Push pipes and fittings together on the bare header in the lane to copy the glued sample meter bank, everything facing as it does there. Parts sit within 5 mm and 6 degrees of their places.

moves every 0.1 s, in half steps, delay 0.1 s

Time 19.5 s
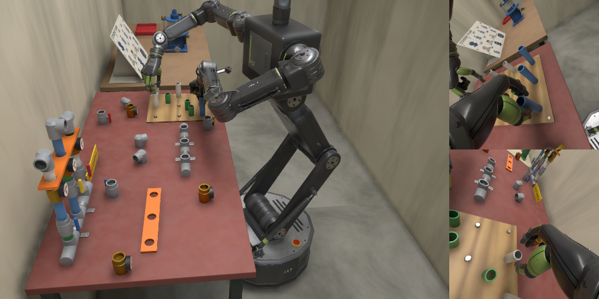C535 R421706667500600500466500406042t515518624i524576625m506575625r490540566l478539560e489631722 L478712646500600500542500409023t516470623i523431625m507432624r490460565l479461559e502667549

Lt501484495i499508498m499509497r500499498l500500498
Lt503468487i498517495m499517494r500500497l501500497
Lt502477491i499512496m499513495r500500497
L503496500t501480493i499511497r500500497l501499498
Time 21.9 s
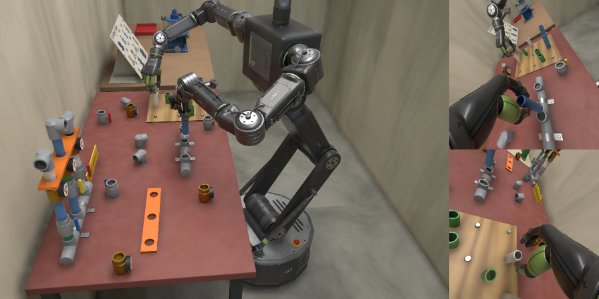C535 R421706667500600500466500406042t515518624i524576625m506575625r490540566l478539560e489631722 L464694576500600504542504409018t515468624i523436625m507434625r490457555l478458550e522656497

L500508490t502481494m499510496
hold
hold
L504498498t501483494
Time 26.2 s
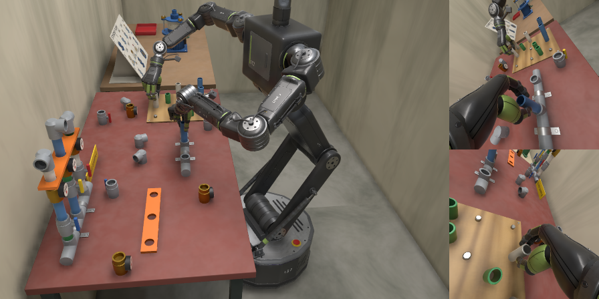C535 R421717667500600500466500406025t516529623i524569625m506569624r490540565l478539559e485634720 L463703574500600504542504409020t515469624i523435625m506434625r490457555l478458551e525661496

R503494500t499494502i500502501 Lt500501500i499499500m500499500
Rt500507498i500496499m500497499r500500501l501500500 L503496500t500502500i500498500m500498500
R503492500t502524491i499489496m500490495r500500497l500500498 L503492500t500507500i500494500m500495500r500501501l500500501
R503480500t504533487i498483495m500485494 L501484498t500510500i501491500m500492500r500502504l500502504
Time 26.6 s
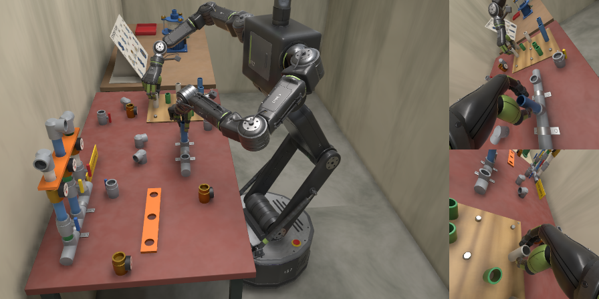C535 R421716667500600500466500406021t515530623i524567625m506566624r490540566l479539559e486633720 L463703574500600504542504409024t515471624i523432625m506432625r490457555l478458551e525661496

R504464495t502523492i498487497m500488496r500500497l501500497 L501472498t500509500i501493500r500503505l500501503
R513442480r500500497 L502444497r500501506l501502505
R526428460i498487496l501501498 L509422489500496500500l501500503
R542436436497500500500t502521492i498488496r500500497l500500498 L522430459499494502500r500500502l500500503
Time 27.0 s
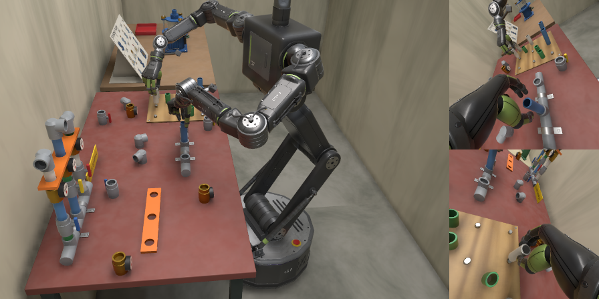C535 R422707664500600500466500406018t515532623i524566625m506565624r490540562l479539556e488632721 L463694573500600504542504410042t515481624i524425625m506424625r490460561l478460556e524658495

R554454418 L535450429499492502500r500500502l500500502
R559468409t502520493i498489497m499490496r500501497l500500498 L542468411498490499500r500500502
R558474406497500500500t502521492l500501498 L544480408498490499500r500500502
R559482404r500501498l500501498 L544486408498490499500r500500502l501500501e583480453
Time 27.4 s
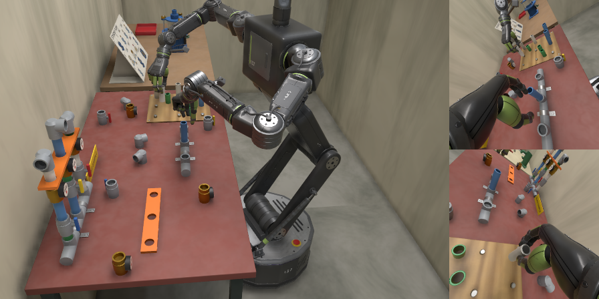C535 R433698647499600499466498406018t516532623i523566625m506565624r490540559l479540553e490630723 L471685558499600503549503413042t515482624i524424625m506424625r490459564l478460558e534652486

R561488406t502522492i499488496m500489496r500501498 L544488408498490499500e582476460
R560492407497500500500l500501499 L544490405498490499500e584478467
R560496407496500499500t502523491i498487495m500489495r499501499l500501499 L545492406498490499500l500501501e588480472
R561500406t502524491i498487496m500488495r499502499 L545492406498490499500e584478480
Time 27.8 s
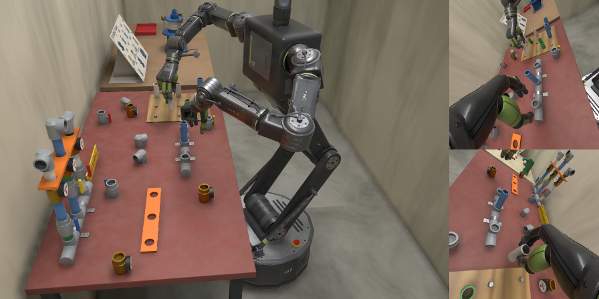C535 R446696626499600497466496406018t516532623i524565625m506565624r490541557l478541552e484633719 L480682537499600502555502417042t515482624i524424625m506424625r490460566l479460559e553647477

R559504409497500500500 L544494405498490499500e585480485
R550508420t502525490 L544496405498490499500e581474490
R542512436 L545496406498490499500
R528514458t502524491 L544498408498492499500
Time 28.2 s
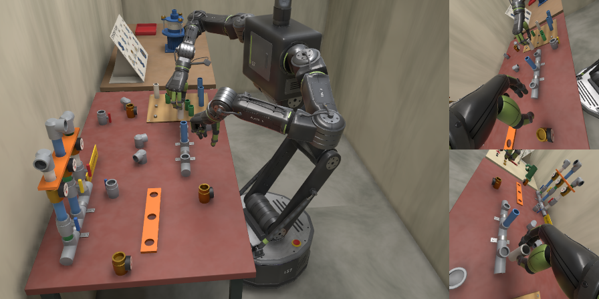C535 R457698607499600495466495406018t516532623i524565625m506564624r490543556l478542551e472640709 L490681517499600501562502421042t515482624i524424625m506424625r490460566l479461560e572642474

R516512480497502500500e485510481 L541502412498492499500
R508508493 L535506426498492499500
Rt502523491i498488496m500489496 L529512444498492499500
Rt501522492m500490496 L517518468
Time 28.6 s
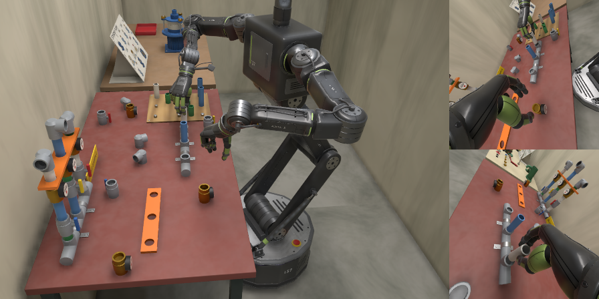C535 R461701603499600494465494406018t516532623i524565625m506564624r490543556l478542551e468644704 L498683499499600501566501425042t515482624i524424625m506424625r490460566l479461560e586637474

L507518488497498500500
Rt501521492 L501510498
hold
hold
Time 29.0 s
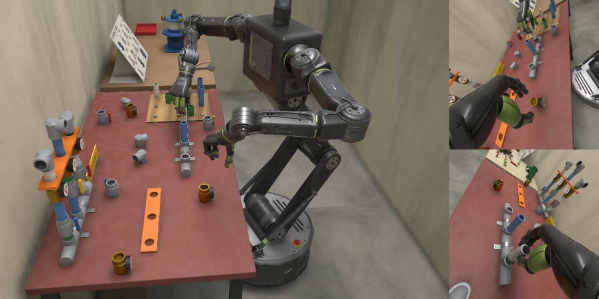C535 R460701603499600494465494406018t515532623i524565625m506565624r490543556l478542551e468644704 L500686495499600500568500426042t515482624i524424625m506424625r490460566l479461560e589637475

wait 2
L502498501
R500498503
R499500504502500501500 L500498503
R499500504
hold
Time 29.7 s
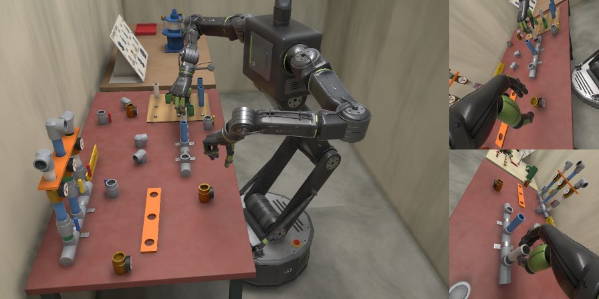C535 R460701603498600495465494406018t515532623i524565625m506565624r490543556l478542551e468644704 L500686496500600500568500426042t515482624i524424625m506424625r490460566l479461560e588637475

hold
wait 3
R499500502
R499504502500500497500
R500508503
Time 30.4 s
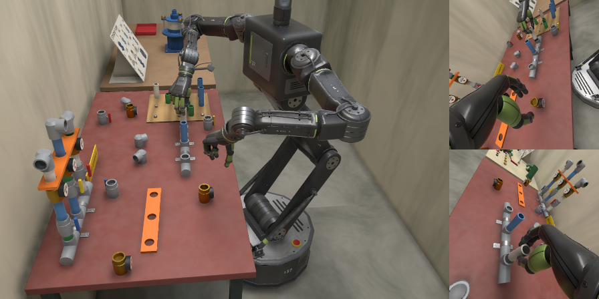C535 R460701603498600495465495406018t515532623i524565625m506565624r490543556l478542551e468644704 L500686496500600500568500426042t515482624i524424625m506424625r490460566l479461560e588637475

R500508503500500497500
R498508503501500496500
R498508503
R500508503
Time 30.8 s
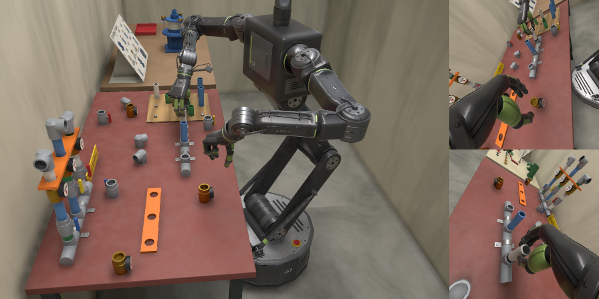C535 R459703603502600495465496406018t515532623i524565625m506565624r490543556l478542551e468644704 L500686496500600500568500426042t515482624i524424625m506424625r490460566l479461560e588637475

R502508501
R502508501t503522492
R502508501
R502508501500500500500
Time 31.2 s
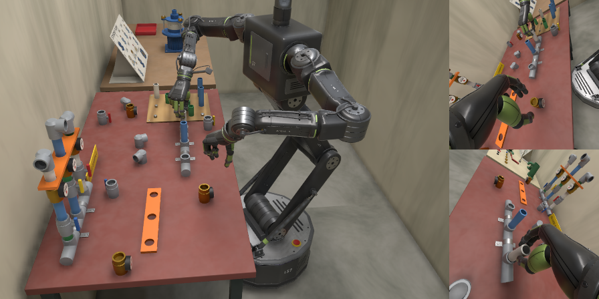C535 R459706604502600495465496406018t515532623i524565625m506565624r490543556l478542551e468645704 L500686496500600500567500426042t515482624i524424625m506424625r490460566l479461560e588637475

R502508501
R500508503
R500508503
R502506501
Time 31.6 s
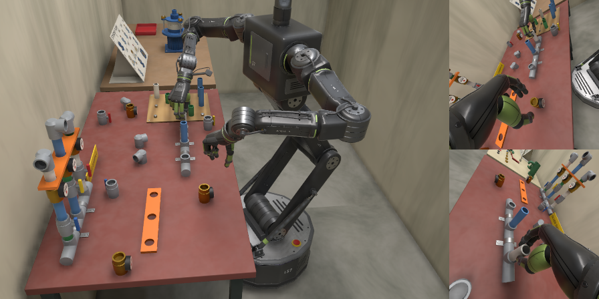C535 R459708604502600496465496406018t516532623i524565625m506565624r490543556l478542551e468646703 L500686496500600500568500426042t515482624i524424625m506424625r490460566l479461560e588637475

R502506501
R502508501
R502508501t502523491i497487496m500489495
R502498501t502525490
